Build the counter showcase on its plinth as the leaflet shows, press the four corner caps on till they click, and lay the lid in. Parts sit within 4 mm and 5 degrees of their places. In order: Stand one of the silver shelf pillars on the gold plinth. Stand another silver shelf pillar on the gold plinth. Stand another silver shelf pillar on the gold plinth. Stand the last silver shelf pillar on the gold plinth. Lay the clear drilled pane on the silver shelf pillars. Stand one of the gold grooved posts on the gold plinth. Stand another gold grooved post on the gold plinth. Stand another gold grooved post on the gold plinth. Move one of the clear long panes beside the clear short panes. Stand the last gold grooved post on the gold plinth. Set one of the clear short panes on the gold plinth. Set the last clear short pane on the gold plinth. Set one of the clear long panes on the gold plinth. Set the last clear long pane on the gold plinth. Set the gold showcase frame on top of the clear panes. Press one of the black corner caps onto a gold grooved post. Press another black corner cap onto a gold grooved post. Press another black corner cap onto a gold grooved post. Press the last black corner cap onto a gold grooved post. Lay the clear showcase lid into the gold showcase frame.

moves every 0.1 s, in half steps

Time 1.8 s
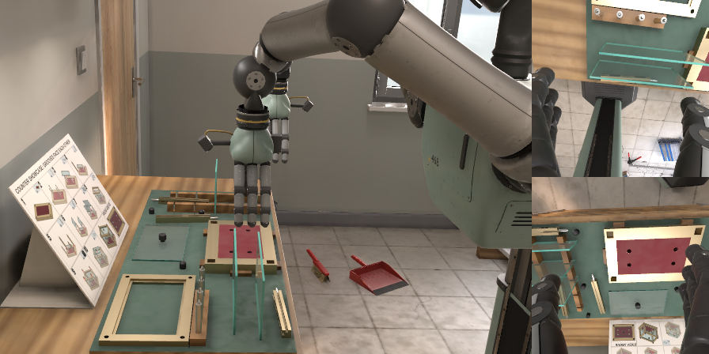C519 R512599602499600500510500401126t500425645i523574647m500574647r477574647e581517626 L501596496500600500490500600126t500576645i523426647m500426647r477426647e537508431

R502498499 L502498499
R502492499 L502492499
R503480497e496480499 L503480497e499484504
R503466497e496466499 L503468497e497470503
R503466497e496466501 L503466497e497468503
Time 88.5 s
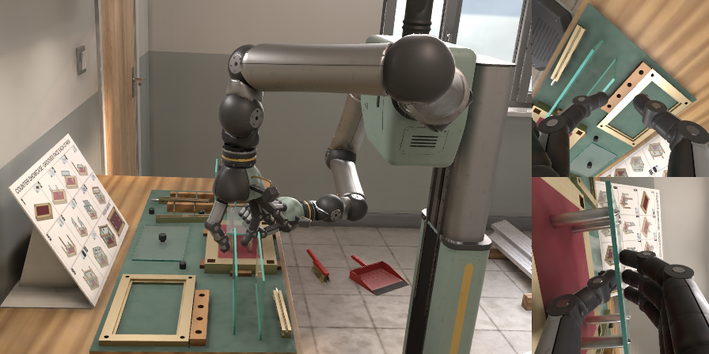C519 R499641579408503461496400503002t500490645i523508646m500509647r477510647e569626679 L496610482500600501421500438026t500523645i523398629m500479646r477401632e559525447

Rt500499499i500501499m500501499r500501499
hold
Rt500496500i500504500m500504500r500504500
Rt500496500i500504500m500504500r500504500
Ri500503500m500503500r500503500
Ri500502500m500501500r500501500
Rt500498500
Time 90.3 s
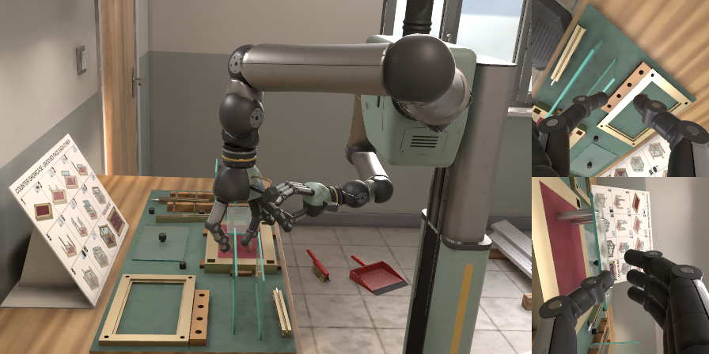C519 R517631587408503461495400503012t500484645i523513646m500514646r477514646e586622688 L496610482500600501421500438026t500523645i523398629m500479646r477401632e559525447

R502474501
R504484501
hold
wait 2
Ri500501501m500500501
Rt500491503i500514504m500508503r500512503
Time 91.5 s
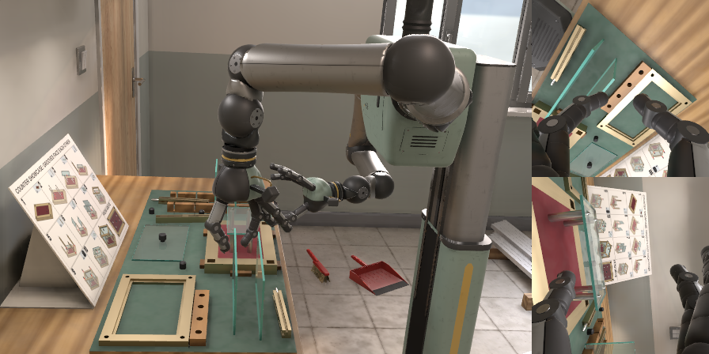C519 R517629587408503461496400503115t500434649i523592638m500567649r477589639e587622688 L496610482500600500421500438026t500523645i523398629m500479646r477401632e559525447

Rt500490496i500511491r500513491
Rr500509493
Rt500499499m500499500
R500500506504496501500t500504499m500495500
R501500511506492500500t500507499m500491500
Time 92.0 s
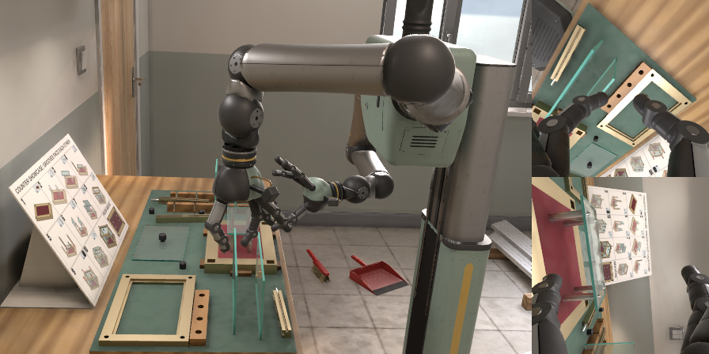C519 R517629587409503460496400502126t500427646i523602629m500572647r477602630e586621689 L496610482500600501421500438026t500523645i523398629m500479646r477401632e559525447

R500500513507492498500t500510500m500490500
R501500511505490497500t500510500m500490500
R501502511504490499500t500509500m500490500
R501502511506490500500t500507500m500489500
R501500511506490500500t500506500m500489500
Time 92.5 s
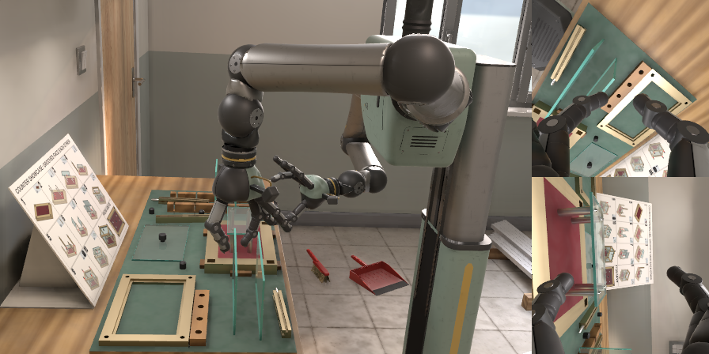C519 R517630590412507452495400495098t500440646i523603629m500556647r477603629e582616697 L496610482500600500421500438026t500523645i523398629m500479646r477401632e559525447

R501500511507490498500t500506500m500489500
R500502513507492498500t500507499m500489499
R501502511506492500500t500507499m500489500
R499500510506490500500t500508499m500489500
R499500510507490498500t500508500m500488500
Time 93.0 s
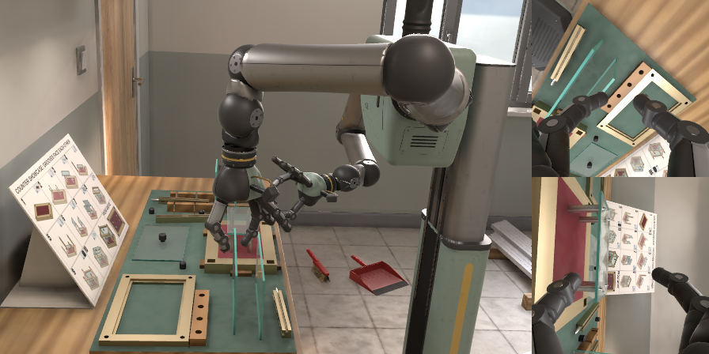C519 R517630592417511445494401488073t500449645i523603629m500540647r477603629e579609704 L496610482500600500421500438026t500523645i523398629m500479646r477401632e559525447

R501502511505490497500t500509500m500488500
R501500511504490499500t500509500m500488500
R501500511506490500500t500509500m500488500
R501502511506492500500t500509500m500495500
R501502511506492500500t500511500m500495500
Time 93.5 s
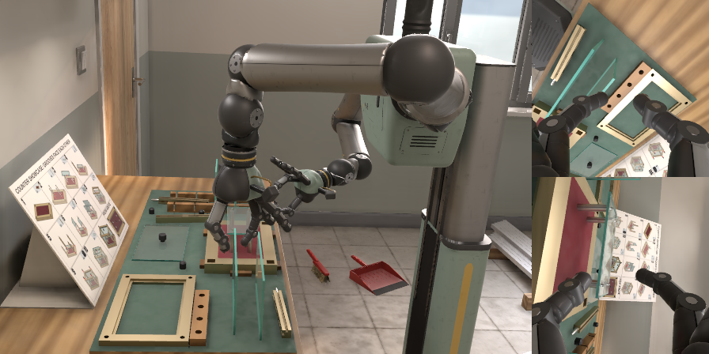C519 R516631594422516439494402482045t500461645i523603629m500523647r477603629e575602710 L496610482500600500421500438026t500523645i523398629m500479646r477401632e559525447

R501500511507490498500t500512500
R499500510507490498500t500512500
R499500510506490500500t500502500m500498500
R502502509506490500500t500506499i500498502m500489497r500499501
R502500509505490497500t500502500i500500501m500500499r500499500
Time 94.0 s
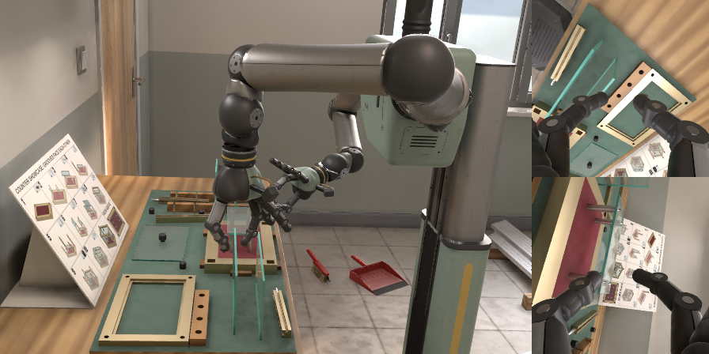C519 R516632597428521433495403475030t500471645i523602629m500519646r477603629e573594716 L496610482500600500421500438026t500523645i523398629m500479646r477401632e559525447

R499500510505490497500t500505500m500502500
R499500510506490500500t500502499m500501500
R502500509506490500500t500507498i500498502m500490497r500500499
R502502509507490498500t500502500i500501499m500502501r500504496
R499502510507492498500t500503500i500501499m500498500r500504496
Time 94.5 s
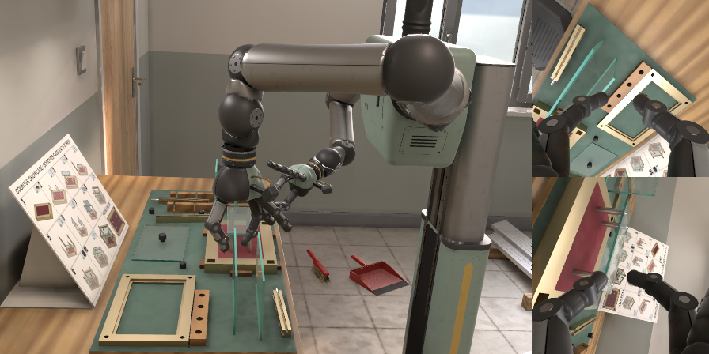C519 R516632599435526428496405469019t500478644i523601631m500514644r477597634e570586720 L496610482500600500421500438026t500523645i523398629m500479646r477401632e559525447

R499500510506492500500t500500501i500502498m500507502r500504497
R501500511506490500500
R502500509505490497500i500503497r500504496
R500500508505490497500r500504496
R502502509506490500500r500504496
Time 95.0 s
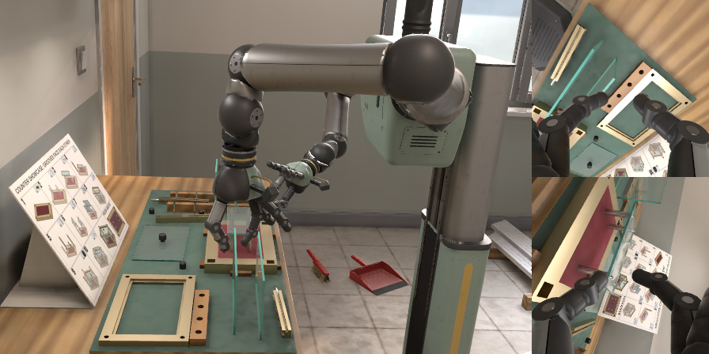C519 R515633601442531425497407464025t500478645i523600631m500520646r477599633e569578723 L496610482500600500421500438026t500523645i523398629m500479646r477401632e559525447

R501502511506490500500r500502498
R502500509507490498500
R500500508507490498500
R500500508506490500500
R499500510506492500500r500502498
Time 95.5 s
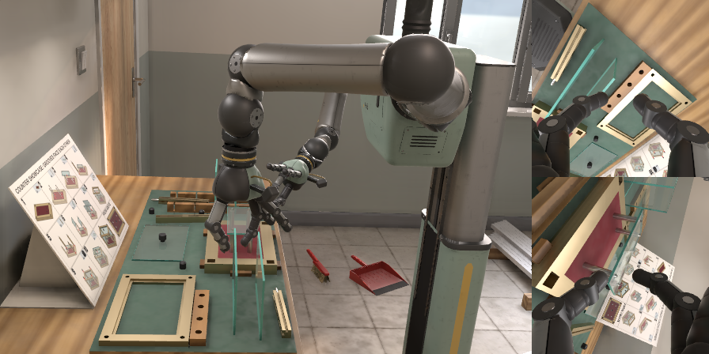C519 R515633603449536422500409458025t500478645i523600631m500520646r477597634e569572725 L496610482500600500421500438026t500523645i523398629m500479646r477401632e559525447

R501502511507492498500
R502502509507490498500
R500500508504490499500r500504497
R500500508504490499500
R501500511507490498500
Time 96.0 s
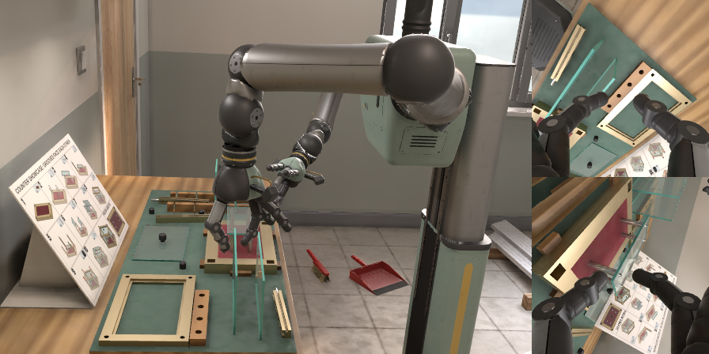C519 R515634606456541420503412453025t500478645i523600631m500520646r477597634e568567726 L496610482500600500421500438026t500523645i523398629m500479646r477401632e559525447

R502500509507490498500r500504496
R500500508506490500500r500504496
R500502508506490500500
R500502508507492498500
R502500509507492498500
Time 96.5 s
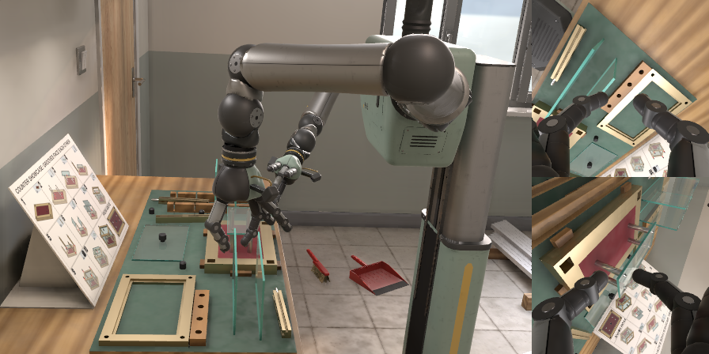C519 R515635608464547419506415448025t500478645i523600631m500520646r477599633e568563727 L496610482500600500421500438026t500523645i523398629m500479646r477401632e559525447

R502500509507490498500
R500500508506490500500
R500500508506490500500
R500500508507490498500
R502502509507490498500
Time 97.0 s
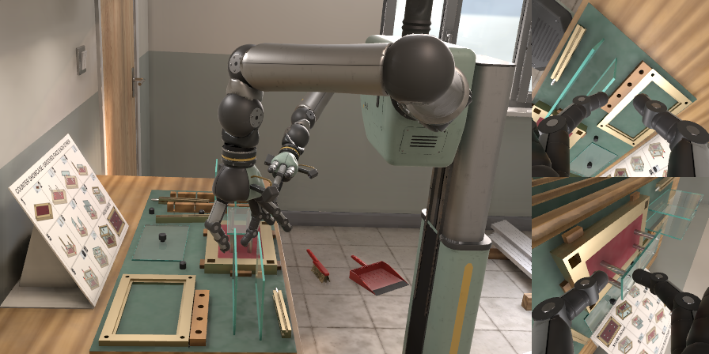C519 R514635610472552420510418443025t500478645i523600631m500520646r477599633e567561727 L496610482500600500421500438026t500523645i523398629m500479646r477401632e559525447

R502502509507490498500
R500500508506492500500
R500500508506492500500
R500500508507490498500
R500500508505490497500
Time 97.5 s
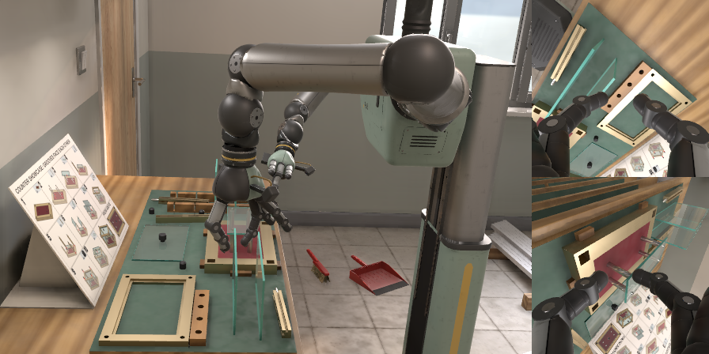C519 R514636613480558421514422439025t500478645i523600631m500520646r477599633e566561727 L496610482500600500421500438026t500523645i523398629m500479646r477401632e559525447

R500500508505490497500
R502502509507490498500
R502500509506490500500
R500500508506492500500
R500500508506492500500
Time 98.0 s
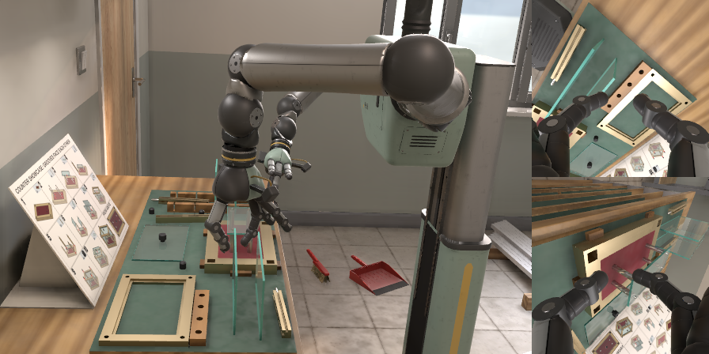C519 R514636615488562423519425436025t500478645i523600631m500520646r477599633e564561727 L496610482500600500421500438026t500523645i523398629m500479646r477401632e559525447

R500500508506490500500
R500502508506490500500
R502502509506490500500
R502500509506490502500
R500500508506490502500
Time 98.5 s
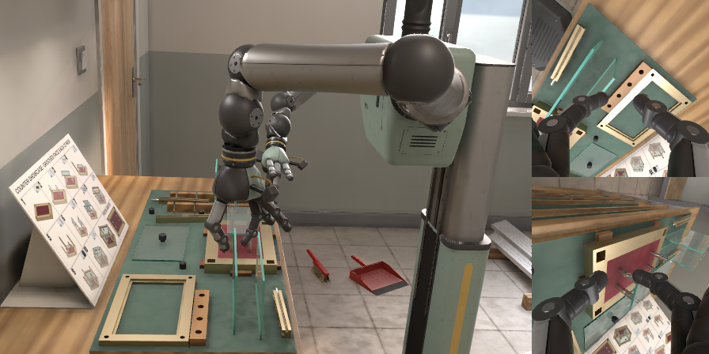C519 R514637618494567426525429434025t500478645i523600631m500520646r477599633e562561726 L496610482500600500421500438026t500523645i523398629m500479646r477401632e559525447

R500502508506490502500
R502502509505490504500
R502500509505490504500
R502500507505490504500
R500502506505490506500
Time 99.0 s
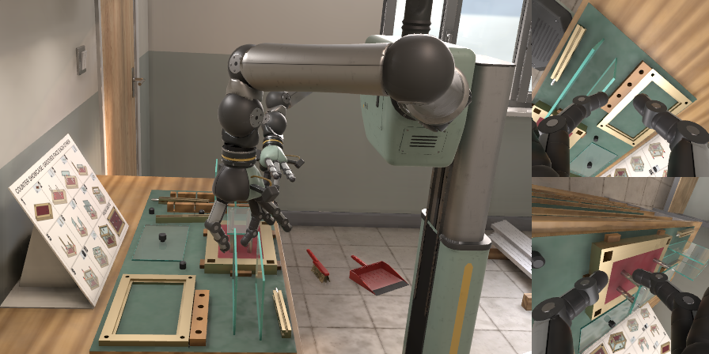C519 R513638620499570429533433434025t500478645i523600631m500520646r477599633e560562726 L496610482500600500421500438026t500523645i523398629m500479646r477401632e559525447

R500502508503490505500
R502500509503492505500
R502500509505492506500
R502502509505490506500
R500502508503490505500
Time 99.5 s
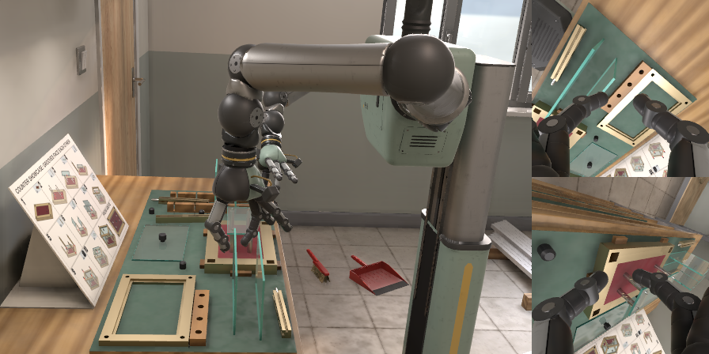C519 R513638622502573431543437435025t500478645i523600631m500520646r477599633e559562725 L496610482500600500421500438026t500523645i523398629m500479646r477401632e559525447

R500500508502492507500
R502500509504492507500
R502500507505492506500
R501500502501494502500
hold
